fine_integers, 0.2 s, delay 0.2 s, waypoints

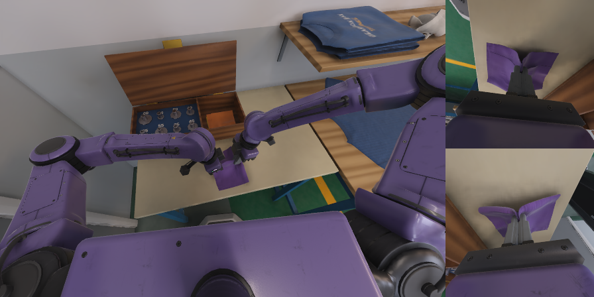R 371 -89 55, -6 24 -97, -96 -26 0, 4. L 350 -11 54, 7 -24 -97, 96 27 0, 3. Base. Head -6 60. Camera 116 -6 608, 50 -5 -87, -10 -100 0
37133,-8879,5455,-23639,18043,2928,417,35010,-1055,5414,17770,23307,-2222,335,0,0,0,-984,10501

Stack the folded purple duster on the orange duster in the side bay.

37520,-9089,9822,-23677,18080,2935,603,35435,-1138,9848,17744,23424,-2250,0,2,0,6,-1114,10472
